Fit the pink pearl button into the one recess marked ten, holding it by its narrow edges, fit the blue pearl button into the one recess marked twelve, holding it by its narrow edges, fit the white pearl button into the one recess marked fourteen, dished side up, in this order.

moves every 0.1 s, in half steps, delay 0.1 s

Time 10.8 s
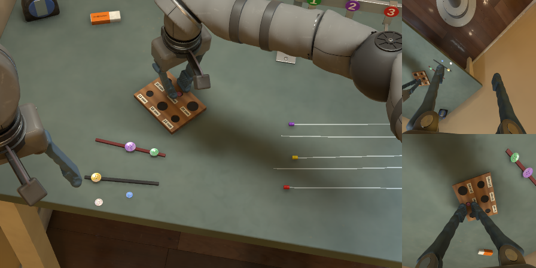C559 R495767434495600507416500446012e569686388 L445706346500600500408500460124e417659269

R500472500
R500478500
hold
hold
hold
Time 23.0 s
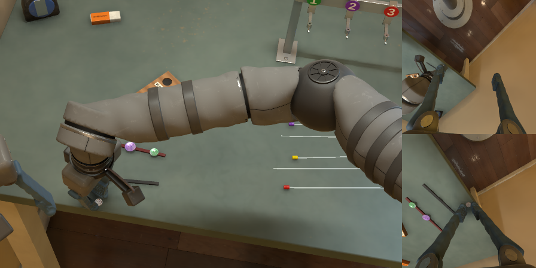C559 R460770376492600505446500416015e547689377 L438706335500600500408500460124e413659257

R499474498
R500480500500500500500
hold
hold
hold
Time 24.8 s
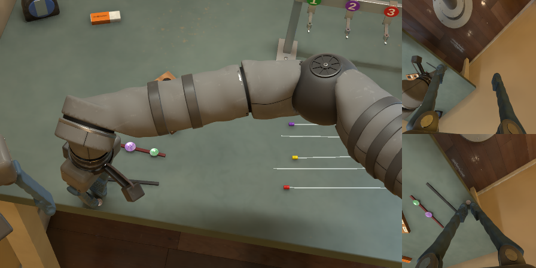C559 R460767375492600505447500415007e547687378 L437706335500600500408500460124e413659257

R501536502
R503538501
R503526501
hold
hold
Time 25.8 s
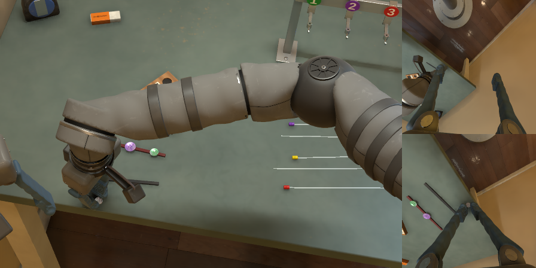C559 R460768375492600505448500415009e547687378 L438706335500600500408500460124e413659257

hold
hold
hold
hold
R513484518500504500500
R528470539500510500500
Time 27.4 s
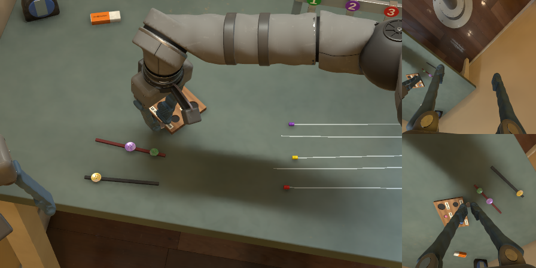C559 R490762415494600507423500436009e574682390 L438706335500600500408500460124e413659257

R529510536
hold
hold
hold
hold
R498508501
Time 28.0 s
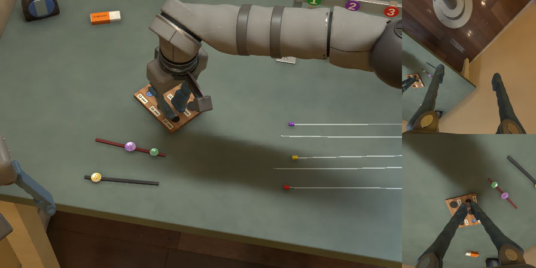C559 R493763419495600508421500439009e575682391 L437706335500600500408500460124e413659257

R498518501
R498524501e500522496
R500522500
R500516500
hold
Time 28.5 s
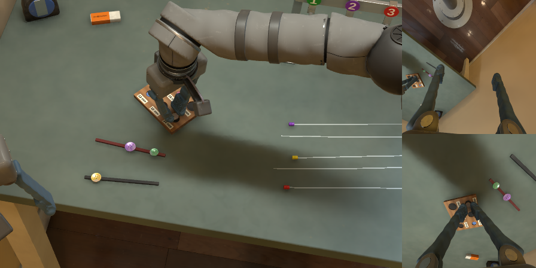C559 R493767419495600508421501439009e575685390 L437706335500600500408500460124e413659257

hold
hold
hold
R500500500498500501507
hold
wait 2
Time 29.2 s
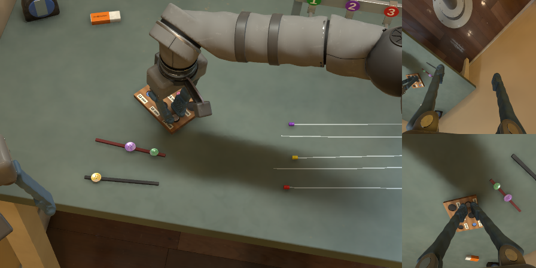C559 R493768419494600507421500439016e575686390 L437706335500600500408500460124e413659257

hold
hold
R500494500
R500486500
R500476500
R500472500
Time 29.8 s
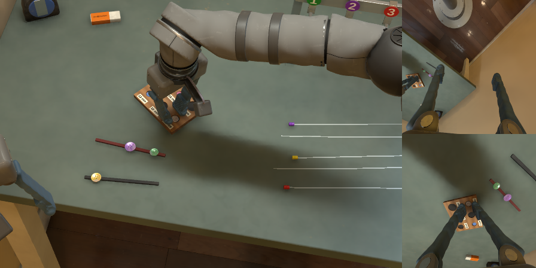C559 R493766419494600507421500439016e575685390 L437706335500600500408500460124e413659257

R500478500
hold
hold
hold
R509484495500500500540
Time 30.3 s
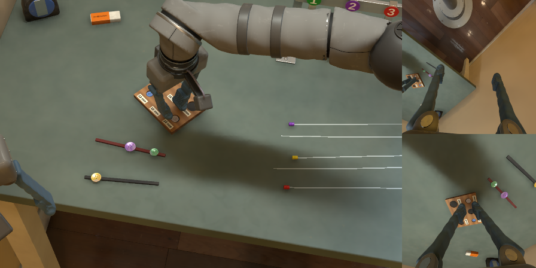C559 R493763419494600507421500439016e576683391 L437706335500600500408500460124e413659257

R516466488500500500540
R526442482500500500540
R534430475500500500540
R537422473500500500540
R538422470
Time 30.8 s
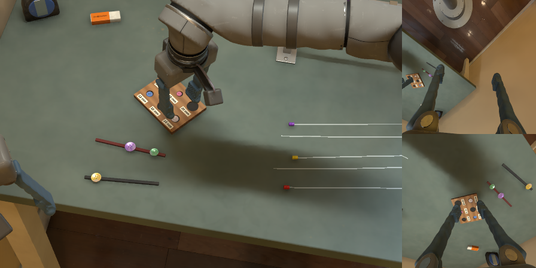C559 R498752416494599508421500439056e584677393 L437706335500600500408500460124e413659257

R532434476
R524450481
R514472489
R506486494
hold
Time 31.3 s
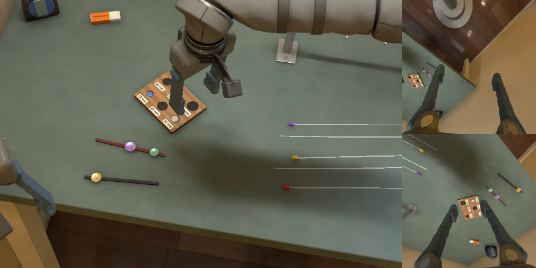C559 R503742412494600508421500439060e589671394 L437706335500600500408500460124e413659257

hold
hold
hold
hold
hold
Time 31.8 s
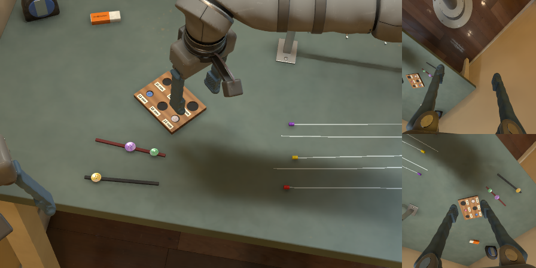C559 R503742412494600507421500439060e589671394 L437706335500600500408500460124e413659257

hold
hold
hold
hold
hold
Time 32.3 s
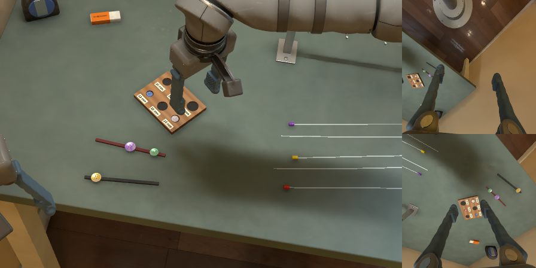C559 R503742412494600507421500439060e589671394 L437706335500600500408500460124e413659257

done
